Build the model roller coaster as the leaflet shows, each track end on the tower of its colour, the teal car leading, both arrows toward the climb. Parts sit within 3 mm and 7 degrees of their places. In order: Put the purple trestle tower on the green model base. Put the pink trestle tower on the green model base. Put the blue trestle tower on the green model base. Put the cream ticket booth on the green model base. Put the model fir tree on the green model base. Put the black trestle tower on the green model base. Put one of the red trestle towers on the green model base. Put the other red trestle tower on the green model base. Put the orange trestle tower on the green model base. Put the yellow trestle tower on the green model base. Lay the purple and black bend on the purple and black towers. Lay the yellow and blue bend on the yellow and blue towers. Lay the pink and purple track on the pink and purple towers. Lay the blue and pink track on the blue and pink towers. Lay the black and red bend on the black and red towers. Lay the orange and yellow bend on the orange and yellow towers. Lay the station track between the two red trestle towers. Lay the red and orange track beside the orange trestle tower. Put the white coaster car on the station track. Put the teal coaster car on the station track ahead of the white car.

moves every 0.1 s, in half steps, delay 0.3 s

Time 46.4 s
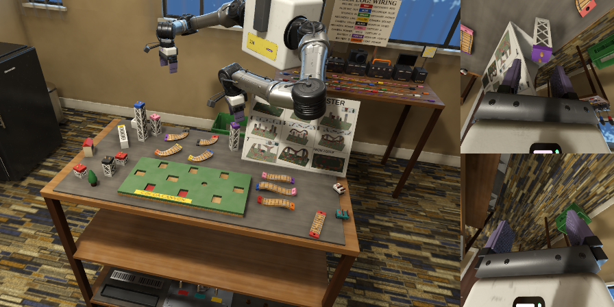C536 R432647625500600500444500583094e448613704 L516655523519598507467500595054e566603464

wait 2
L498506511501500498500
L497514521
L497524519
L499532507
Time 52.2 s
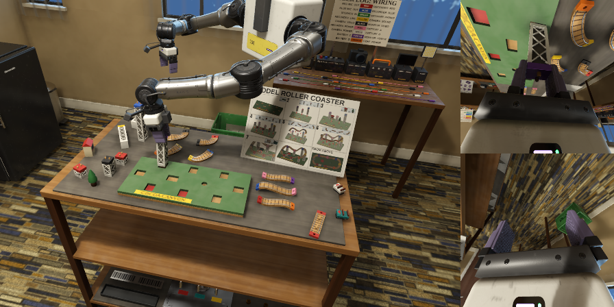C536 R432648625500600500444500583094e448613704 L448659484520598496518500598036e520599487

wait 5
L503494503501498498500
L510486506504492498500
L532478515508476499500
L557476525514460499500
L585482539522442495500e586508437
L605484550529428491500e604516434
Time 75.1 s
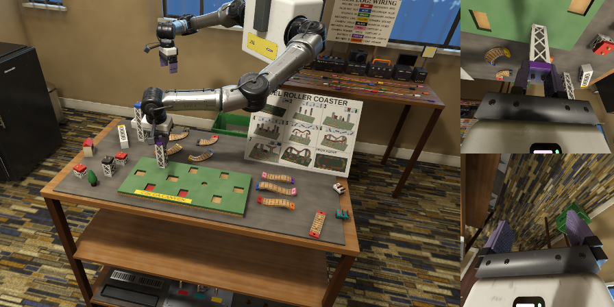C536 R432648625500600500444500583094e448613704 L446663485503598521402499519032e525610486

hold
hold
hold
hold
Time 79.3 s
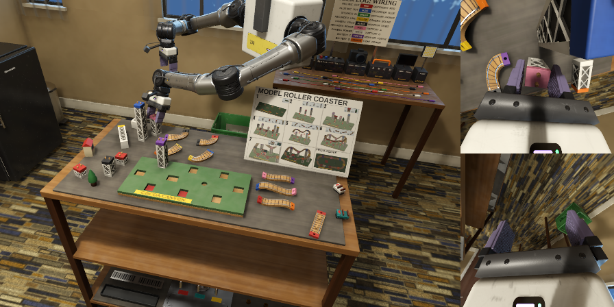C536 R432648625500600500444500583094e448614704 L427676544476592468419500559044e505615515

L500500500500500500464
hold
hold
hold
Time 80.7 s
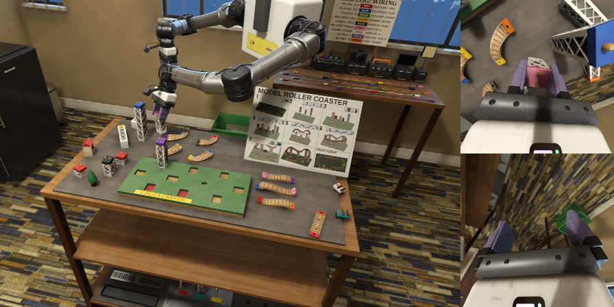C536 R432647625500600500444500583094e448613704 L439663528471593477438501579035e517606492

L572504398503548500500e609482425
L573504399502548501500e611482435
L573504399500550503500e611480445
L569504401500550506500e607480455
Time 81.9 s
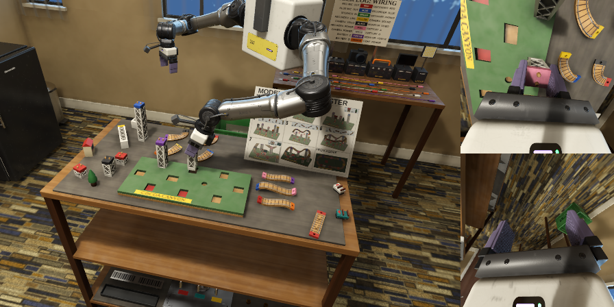C536 R432648625500600500444500583094e448613704 L475668478460591508518500598035e569600463

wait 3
L500502500
L502504501501502498500
L502506501
L500510500
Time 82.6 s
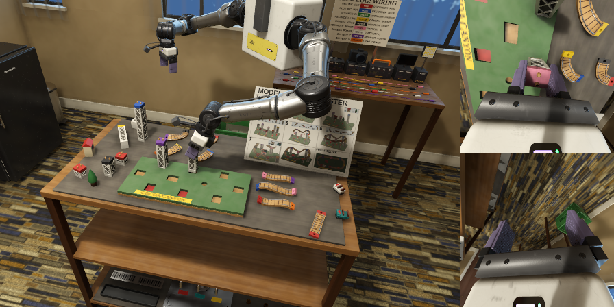C536 R432648625500600500444500583094e448613704 L475669478461592507519500598035e569600463

L500512500
L501514498
L501512498
L500510500
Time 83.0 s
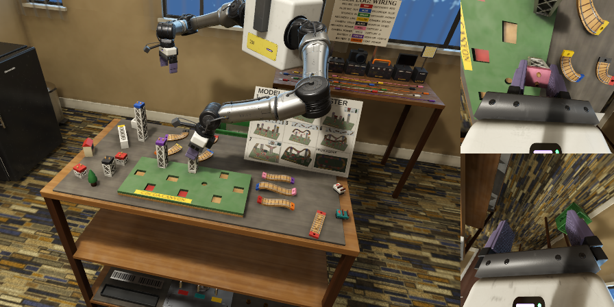C536 R432648625500600500444500583094e448613704 L475671478461592508520499598035e569601463

L500506500
hold
hold
hold
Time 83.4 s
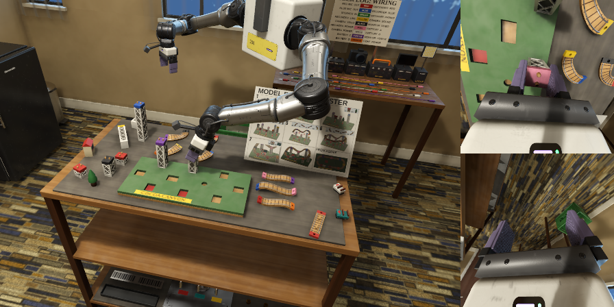C536 R432648624500600500444500583094e448613704 L475673478461592508520499598035e569602463

hold
L500506500500500500511
hold
hold
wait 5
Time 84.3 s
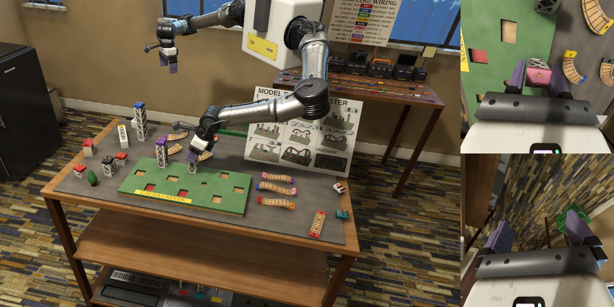C536 R432648625500600500444500583094e448613704 L475673478461592508520499598046e568602463

L502480501
L500456500
L500430497e508462491
L498416499
L500422500
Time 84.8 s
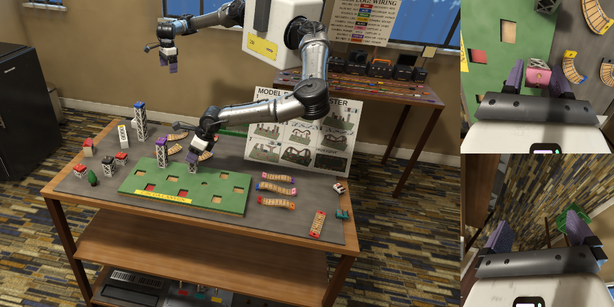C536 R432647625500600500444500583094e448613704 L475671478461592508520499598046e569600463

L500444500
L499472502
L499490502
hold
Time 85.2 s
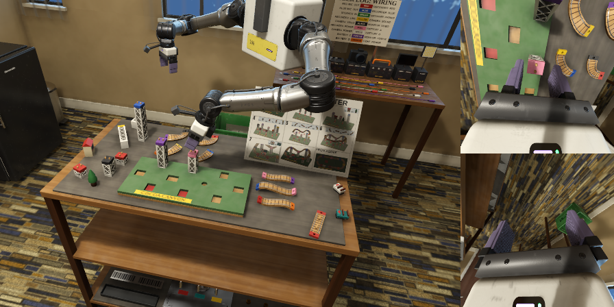C536 R432647625500600500444500583094e448614704 L475655477461592508519499598046e571593461

hold
B501499500
B504496500
B511490500
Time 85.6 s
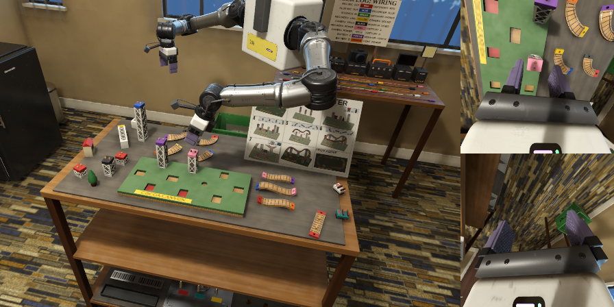C536 R432647625500600500444500583094e448614704 L475653478461592508520499598046e571593461

B519481500
B527473500
B534467500
B539461500
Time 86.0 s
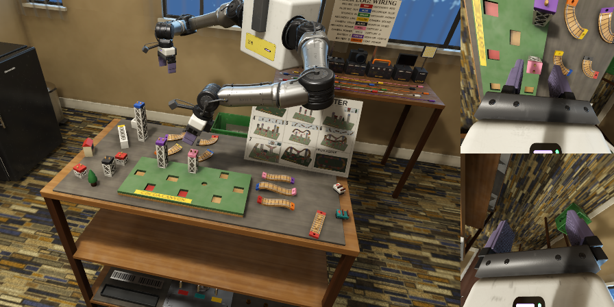C536 R427648625500600500444500583094e442614705 L470653478461592508520499598046e566593462

B543456500
L499500502 B547453500
B550451500
B551450500
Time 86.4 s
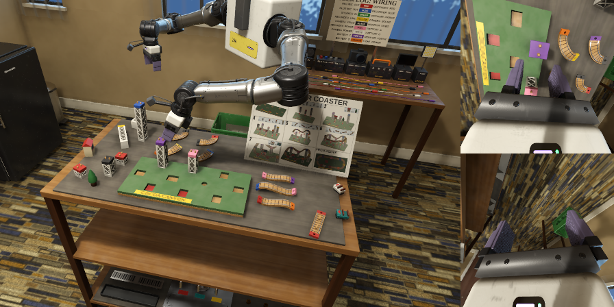C536 R405648630500600500444500583094e421614709 L448653483461592508520499598046e545593466

B550451499
B547453499
B543456500
B539461500
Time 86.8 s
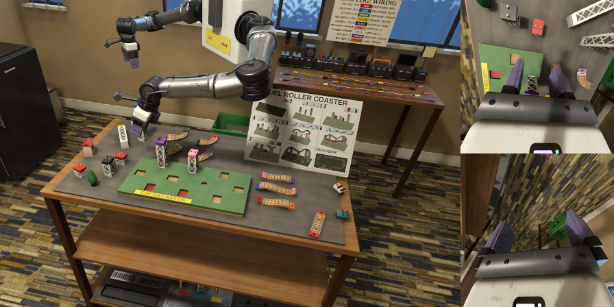C536 R376647635500600500444500583094e392614715 L419653488461592508520499598046e516593472

B534467500
B527473500
B520480500
B512488500
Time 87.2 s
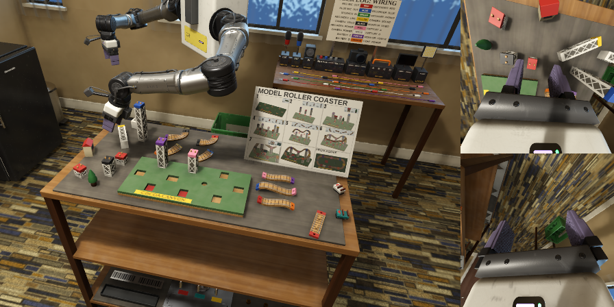C536 R353647640500600500444500583094e369614719 L395653493461592509520499598046e493593476

hold
hold
hold
hold
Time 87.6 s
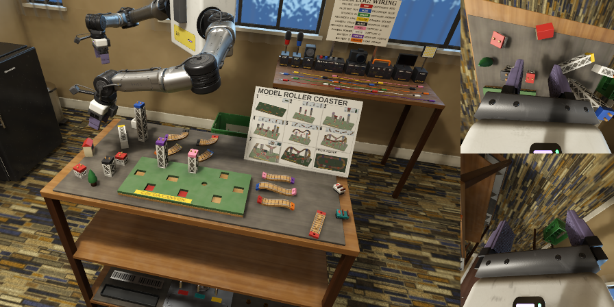C536 R345647642500600500444500583094e361614721 L387653495461592508520499598046e484593478

hold
hold
hold
L505498507503494497500
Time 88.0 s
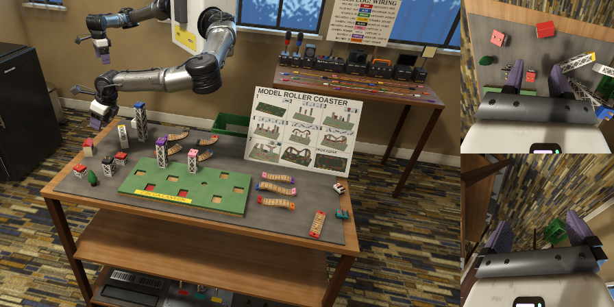C536 R346647642500600500444500583094e361614721 L388653494461592508520499598046e485593478

L511496515508486494503
L522492529513472488500
L533490547520456480500
L544486562523440473500
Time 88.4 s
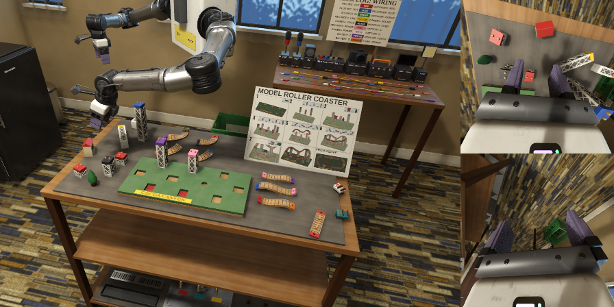C536 R345647642500600500444500583094e361614721 L390653496463593509513495599046e485593478

L549482571526432467500
L553480574524428466500e496486499
L554482575523426464500e489486501
L554482575518424463500e486488501
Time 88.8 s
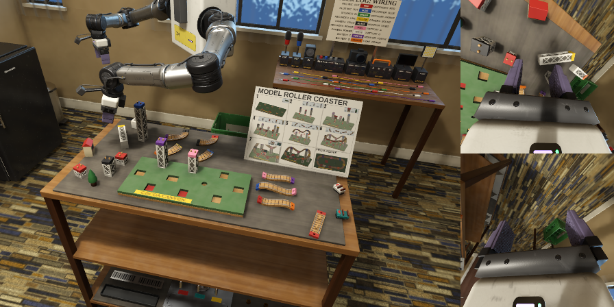C536 R345648642500600500444500583094e361614721 L397650507475596512475482595049e486591478

L554482575515424461500e483490501
L551482573511430462500
L546484566507438467500
L534494550504452474500
